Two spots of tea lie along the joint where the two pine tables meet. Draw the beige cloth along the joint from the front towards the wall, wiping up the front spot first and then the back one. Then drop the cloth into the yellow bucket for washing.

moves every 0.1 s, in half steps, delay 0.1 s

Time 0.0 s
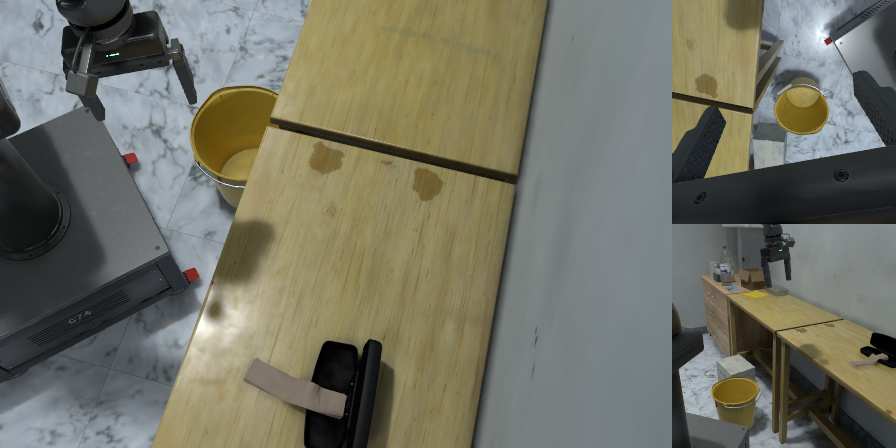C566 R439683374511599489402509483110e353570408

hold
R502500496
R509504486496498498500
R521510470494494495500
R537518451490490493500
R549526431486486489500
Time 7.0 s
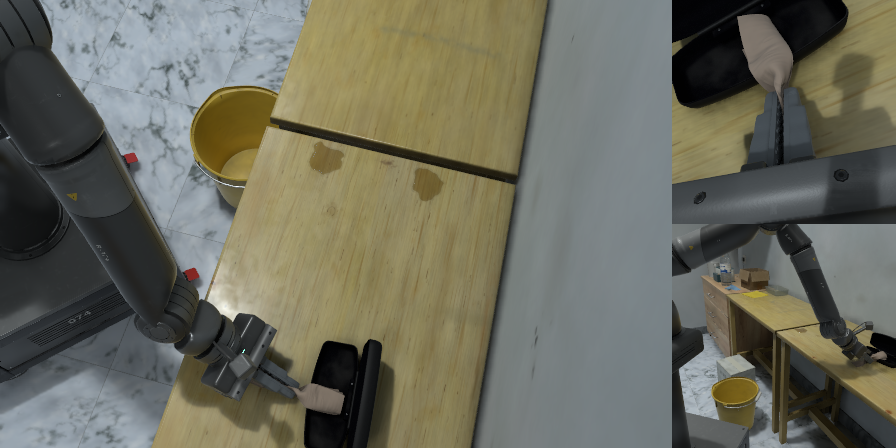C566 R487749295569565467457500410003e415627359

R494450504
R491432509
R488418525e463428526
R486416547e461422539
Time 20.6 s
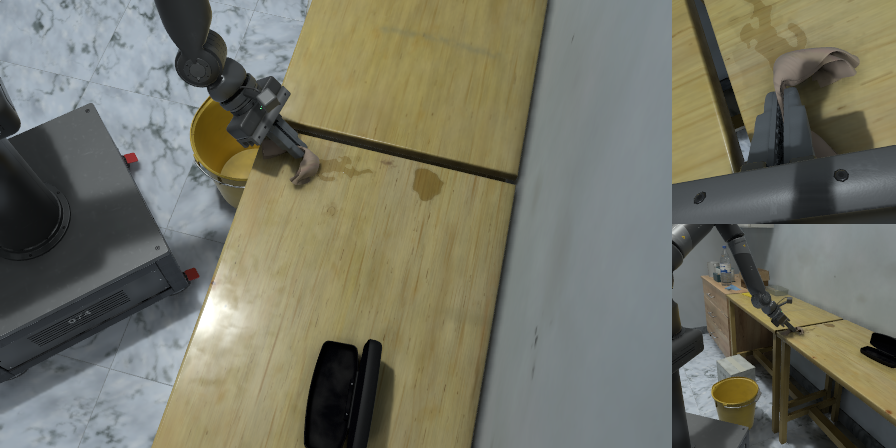C566 R488749397565570470458500409003e420619450

R514500494
R507500477
R505500467
R503500461
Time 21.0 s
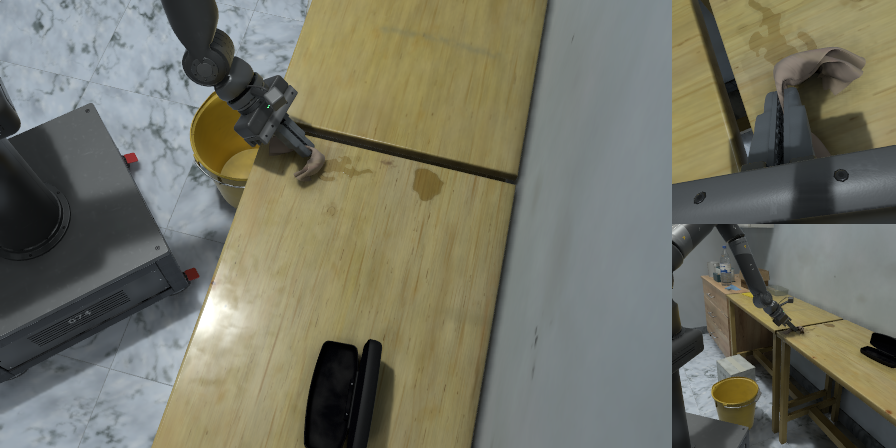C566 R491749396565569470458500409003e421620449

R504500464
R508500470
R511500487
R513500502498500499500
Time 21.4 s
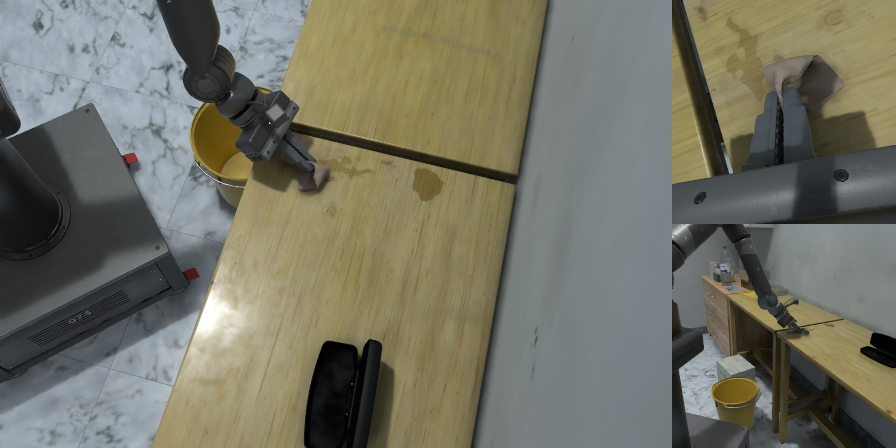C566 R492749389565569470458500409003e424620443

R518500513
R522500524
R524500529
R523502531
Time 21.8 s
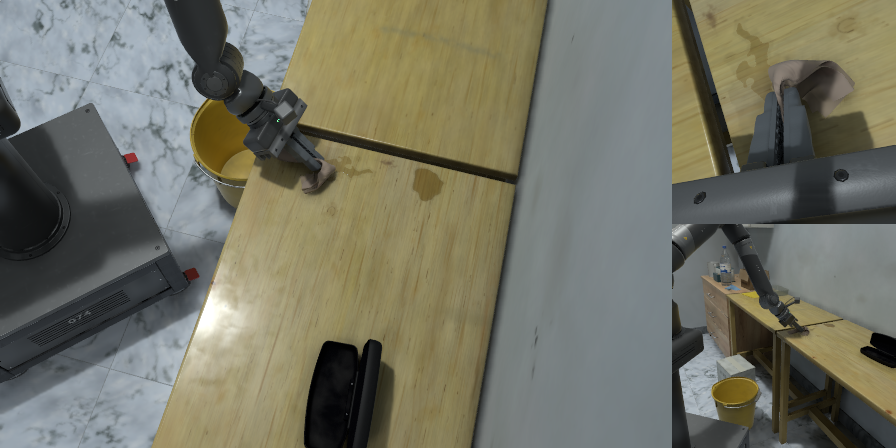C566 R495749391565569469458499409003e424622446

R521500521501498498500e500506509
R518502509e504504497
R513502491e508504488
R510500478e509504482
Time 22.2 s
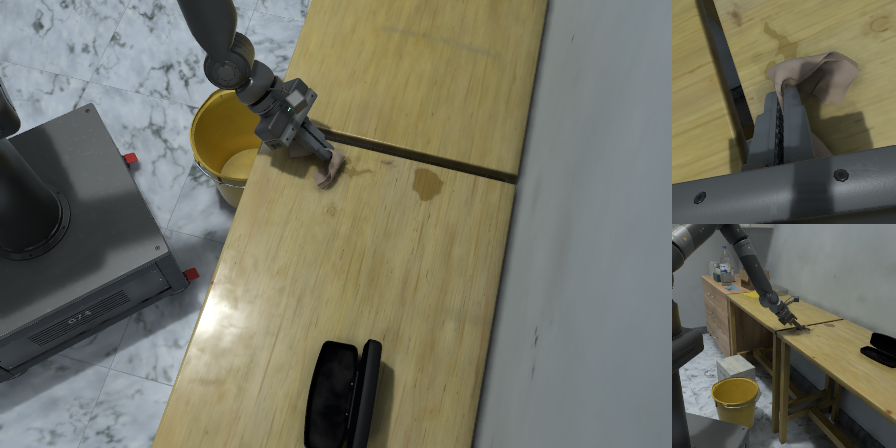C566 R499749395566569469458500409003e423623449

R508502466499500497500e513504473
R504502460e513502469
R504500464e510500469
R507500472e510502476
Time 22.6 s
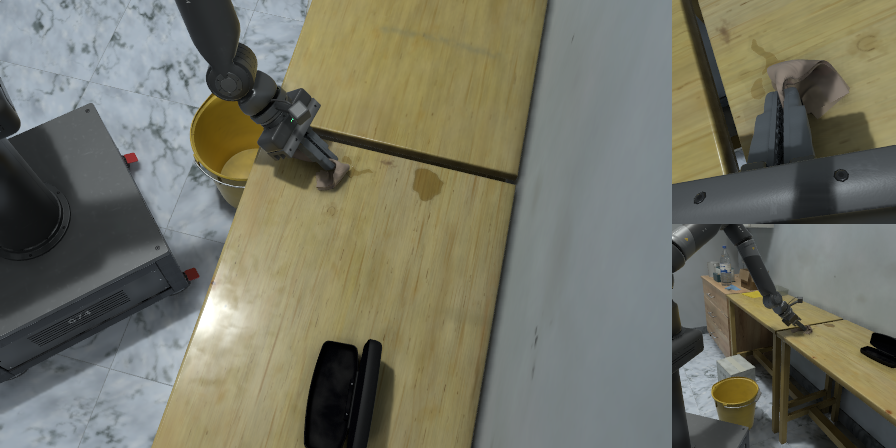C566 R501749389567568469458500409003e425623444

R511502486e507506490
R514500498e504508502
R520500514e501510512
R522500524498500499500e498510521
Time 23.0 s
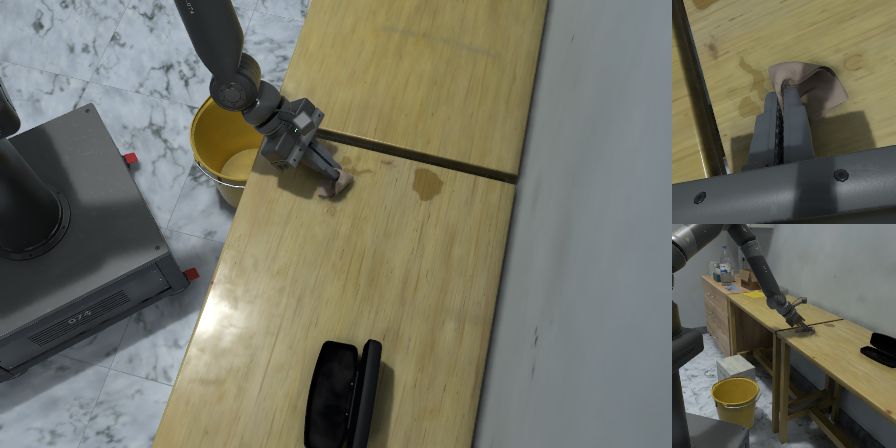C566 R503749386567568469458500409003e427624441

R523500531e499512526
R525502532501500498500e498512523
R520502519e501510516
R518502509e504510506
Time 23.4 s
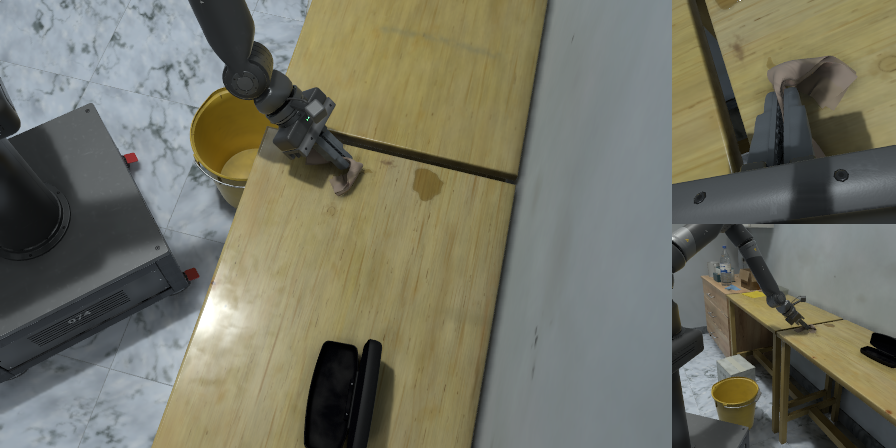C566 R507749391567567469458500409003e426626446

R516502494e506506492
R510502476498500499500e510504480
R507502463
R502500501498500499500
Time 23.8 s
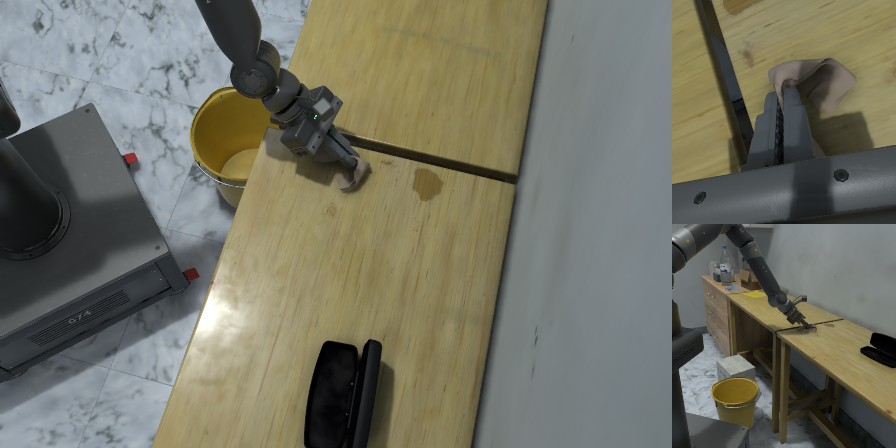C566 R510749392567568469458500409003e427626445

R501500503500500500500
hold
hold
hold
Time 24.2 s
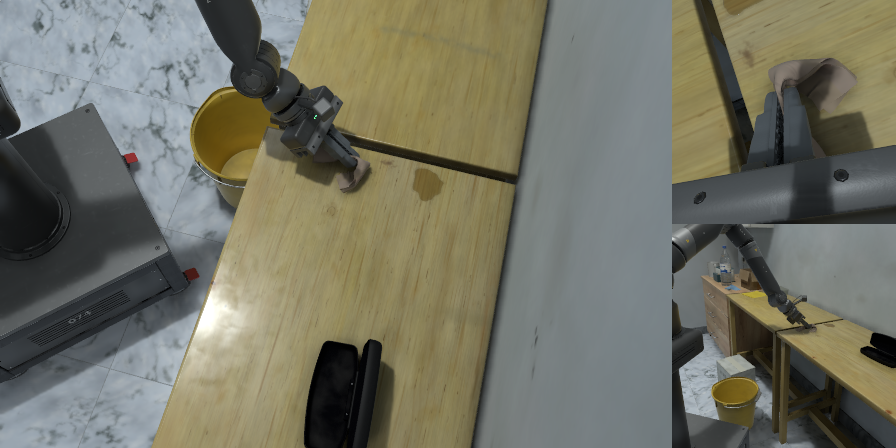C566 R510749392567567469458500409003e427627446

R504496500
R507494499499500497500
R507494490
R506498478
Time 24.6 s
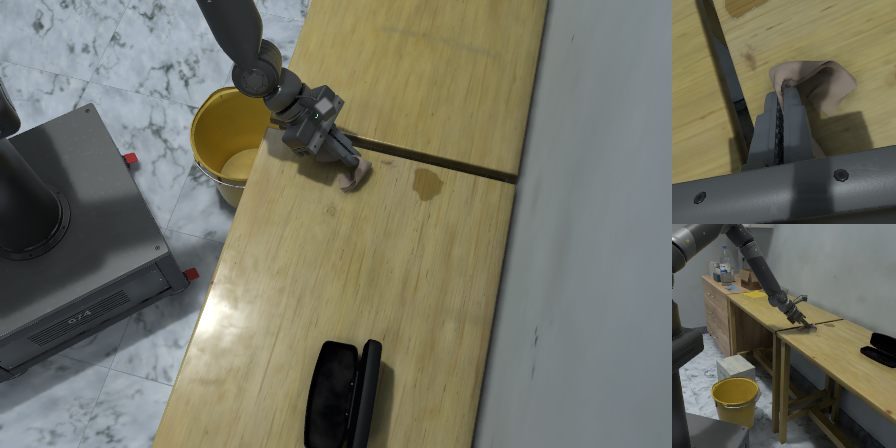C566 R511749392568567469458500409003e427627446

R505500467
R502500463
R502498468
R507498477
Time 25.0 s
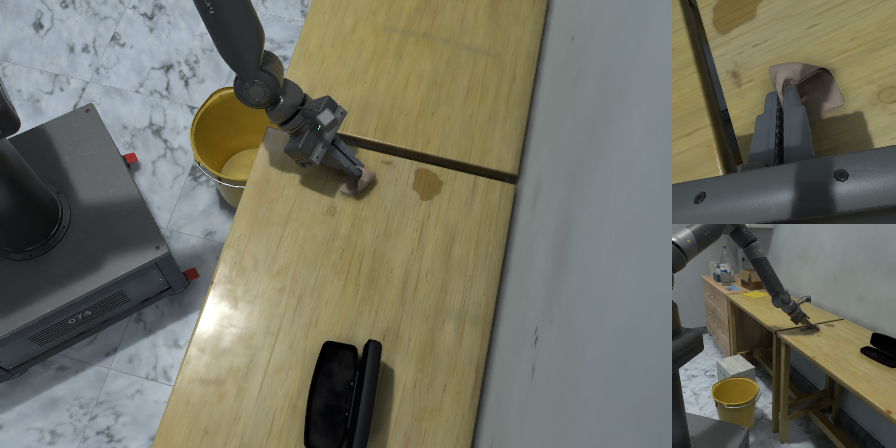C566 R512749386568566469458500409003e428627441

R511500492498500499500
R513500502
R516500517
R519500525
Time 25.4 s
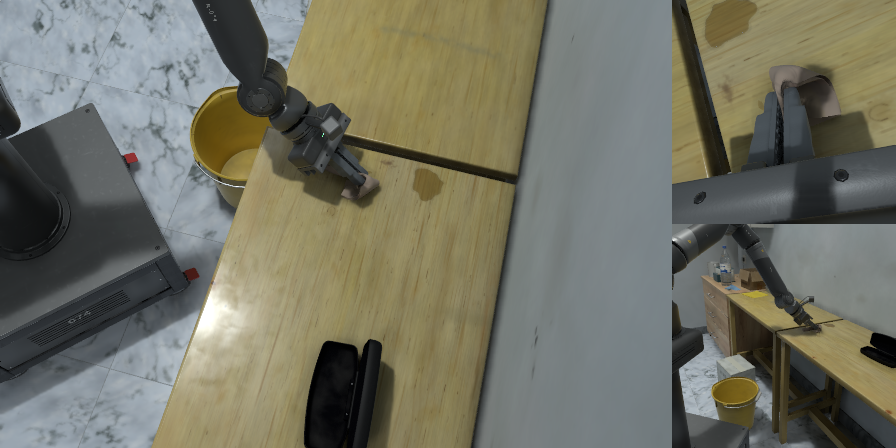C566 R514748383568566468458500409003e429628439

R521500530
R521498526
R517498515499500497500
R513498504
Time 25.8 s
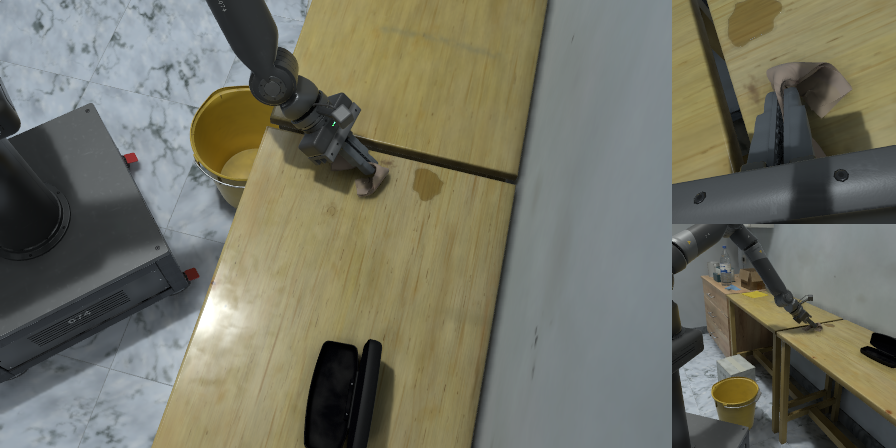C566 R518748389568566468458500409003e429630444

R509500491e505500480
R506500478e508496470
R507500472e508498470
R507498472e508500475
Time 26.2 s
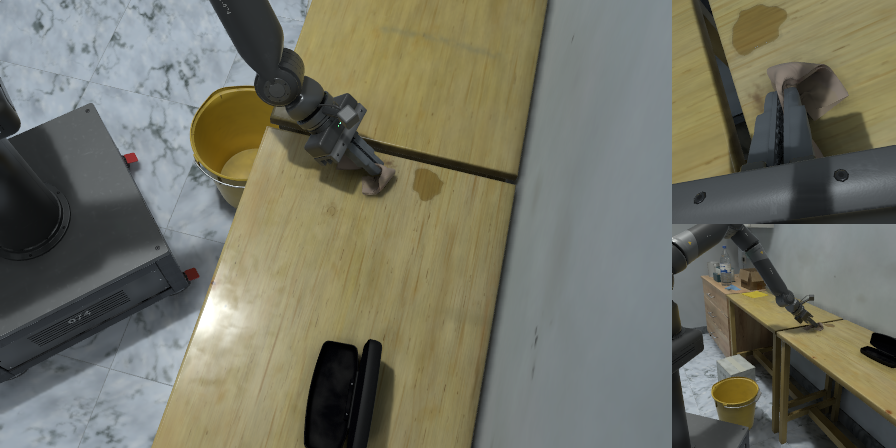C566 R520748387569565468458500409003e430631442

R507498477
R511500483
R512500494
R514500507
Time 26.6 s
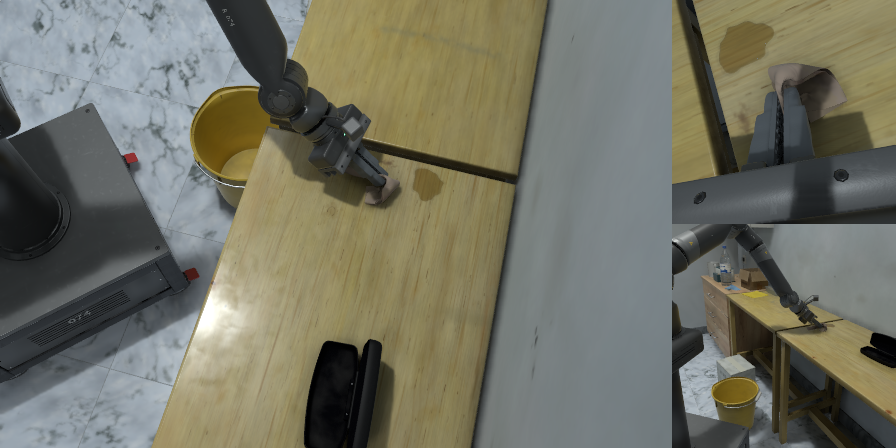C566 R522748382569565468458500409003e431631437

R520500519499500497500
R523500527
R521500530
R521498526
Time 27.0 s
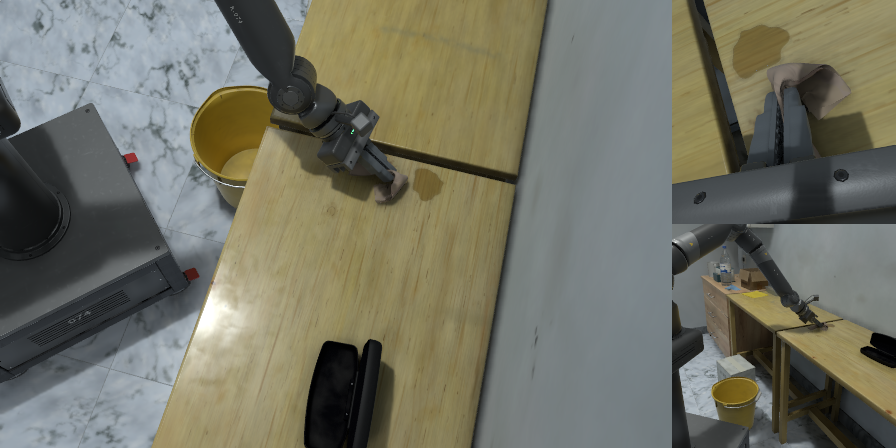C566 R526749386570564468458500409003e432634440

R518500518
R517500506
R512500490
R509498478
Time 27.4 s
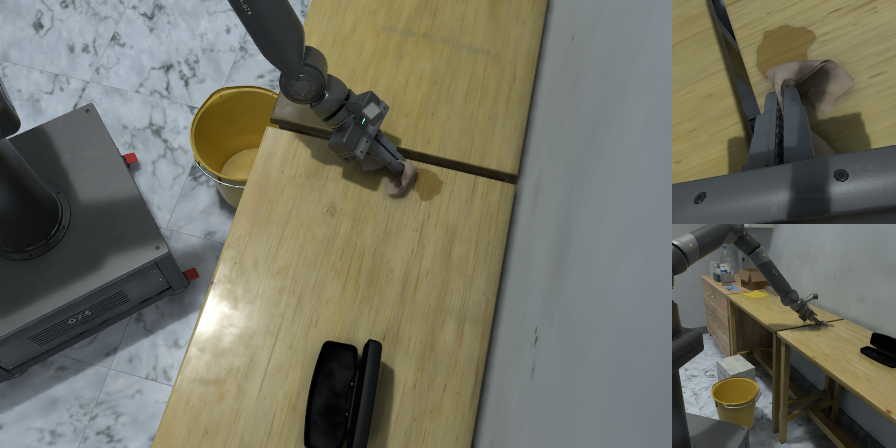C566 R530749390570564468458500409003e432636443

R506498470
R506498465499498497500
R505500467
R508500475
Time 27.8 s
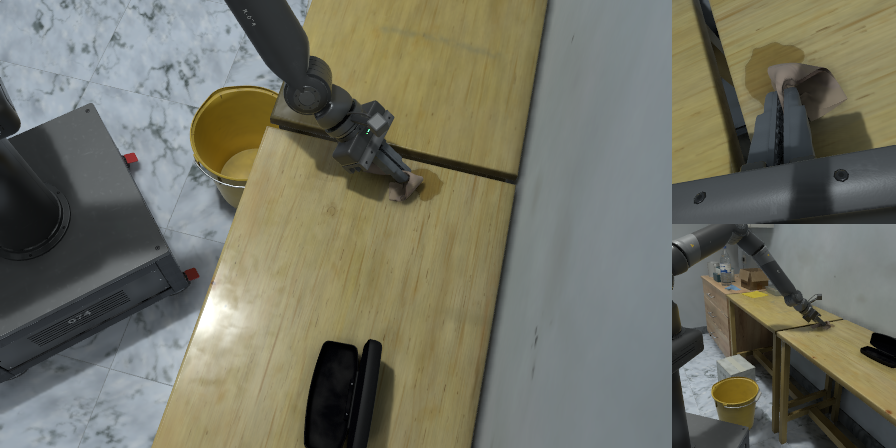C566 R532748384570564468458500409003e433637438

R511498492
R514498507
R518500522
R519500529
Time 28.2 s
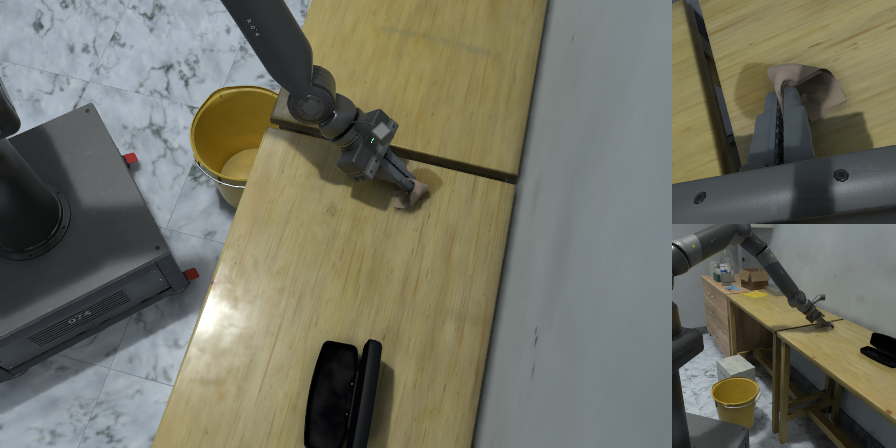C566 R534748381571563468459500409003e434638436

R518500531
R520500527498500499500
R517500519
R513500506
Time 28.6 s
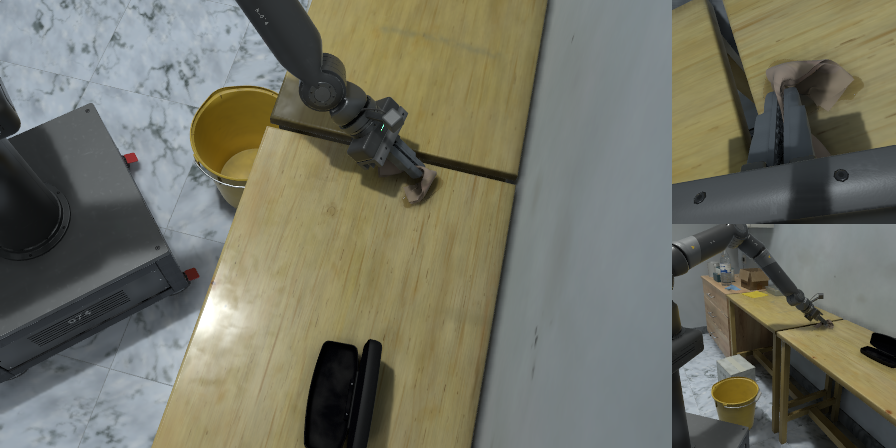C566 R538748388571563468459500409003e434641441

R509498491
R506498478
R503500470501500498500e507496468
R503500466e508496466
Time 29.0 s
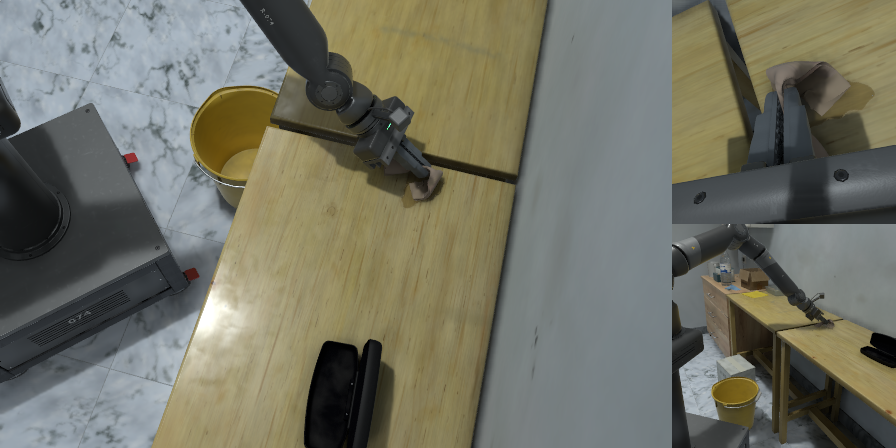C566 R540748386571563468459500409003e435642440

R503500470e506498470
R505498476e504500478
R508498488e503504490
R512500503e502508501
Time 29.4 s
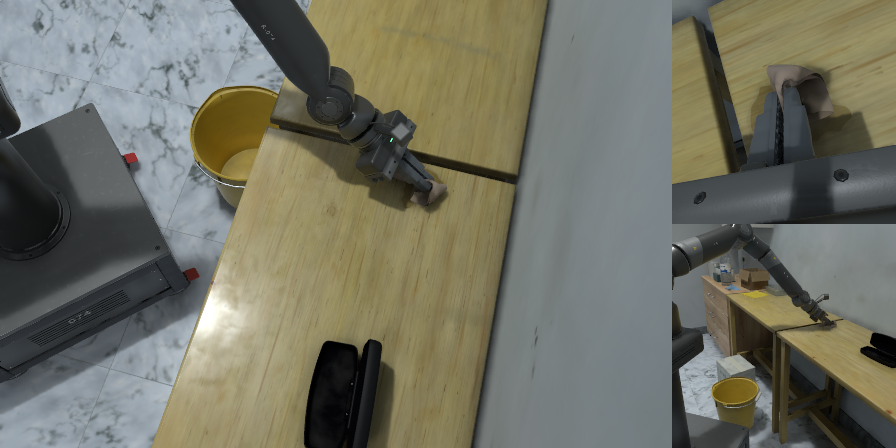C566 R541748380571562468459500409003e436642433

R515500519e500512513
R518500527498500499500e500516522
R518500527
R519498525
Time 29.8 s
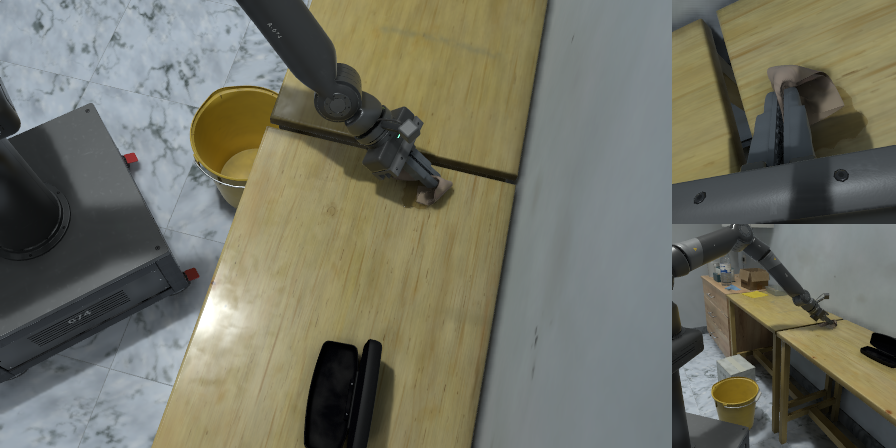C566 R544748383571562468459500409003e437644435

R516498517
R513500506
R509500491
R504500478501500498500
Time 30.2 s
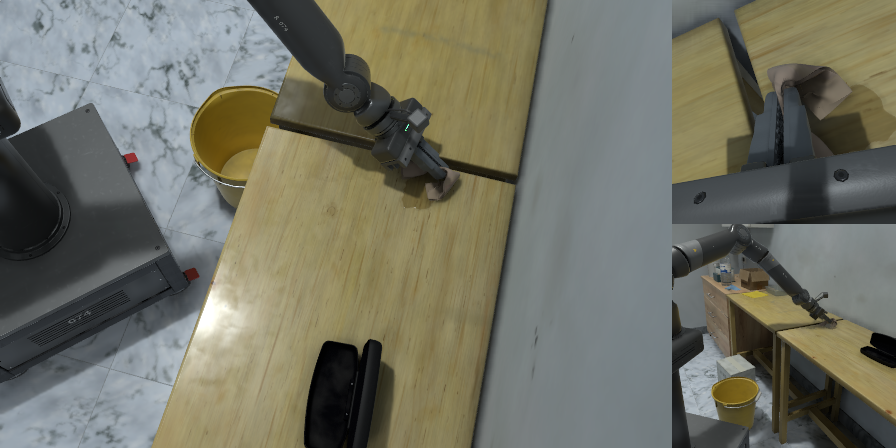C566 R548748387571562467459500409003e437647438

R502498468
R503498466
R504500469498500499500
R505500476
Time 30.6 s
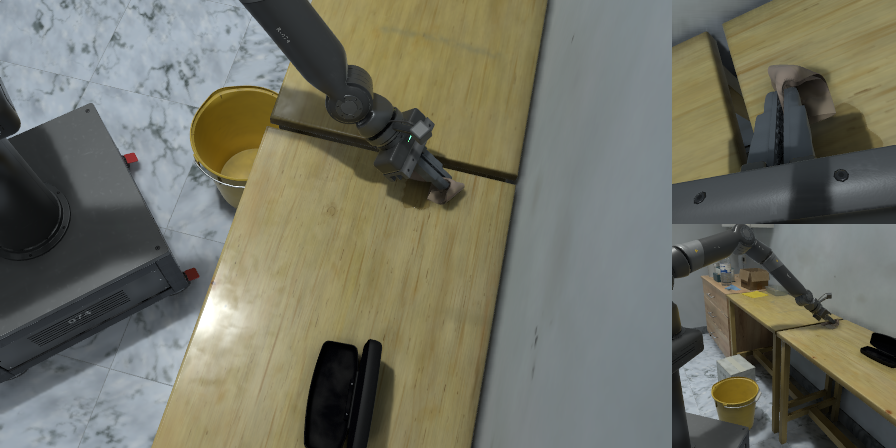C566 R549748381572561467458500409003e438647433

R507500490
R512500503
R516500517
R519498525
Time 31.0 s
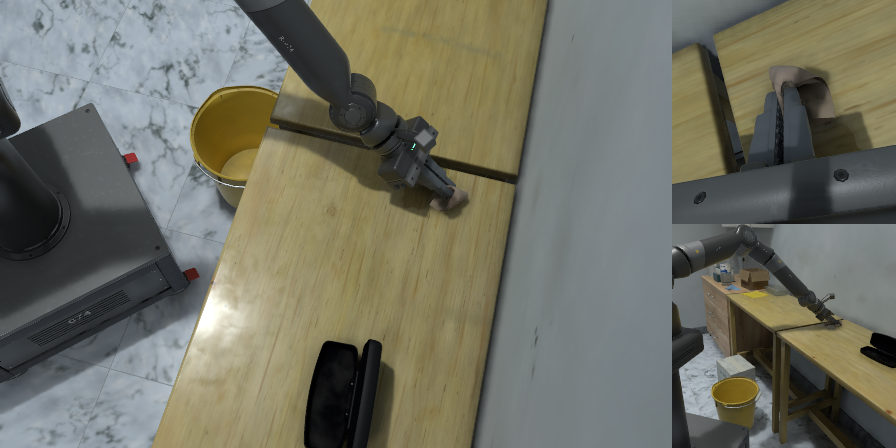C566 R551748378572561467458500409003e439648431

R518498527
R518498527
R515500519
R513500506499500497500
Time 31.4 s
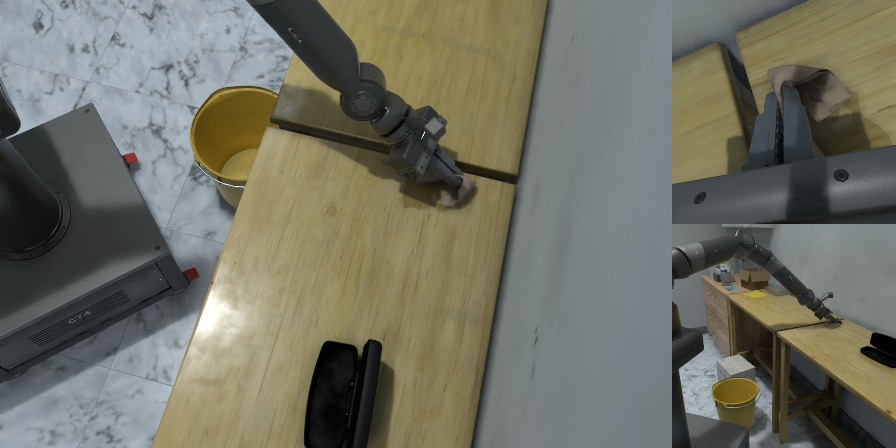C566 R555748384572561467458500409003e439652434

R509500491
R506500478
R502500468
R501500465
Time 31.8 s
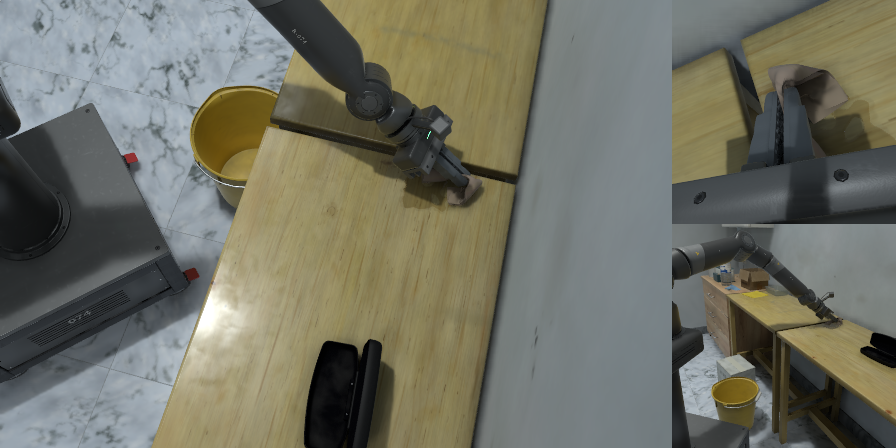C566 R557748382573560467458500409003e440654433

R504498469
R505498476
R503500488
R500500496
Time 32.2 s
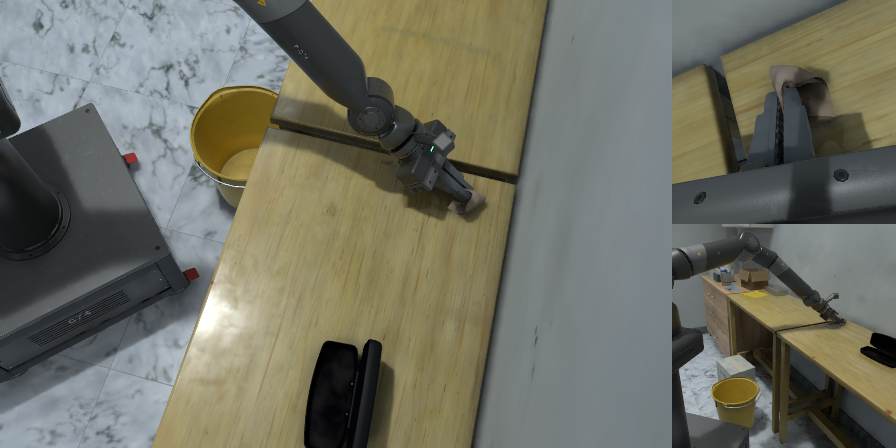C566 R558748376573560467458500409003e440654427

hold
hold
R505500503
R512500508
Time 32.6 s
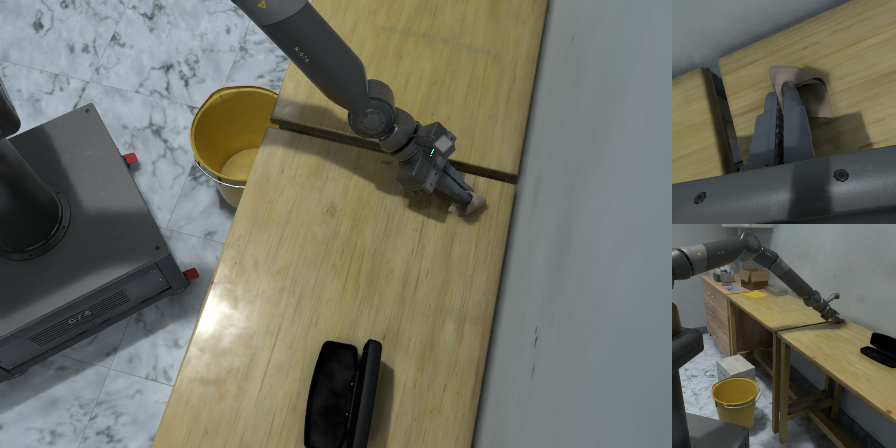C566 R558748375573560467458500409003e441654427

R515500516
R517498524499500497500
R519498529
R520498527
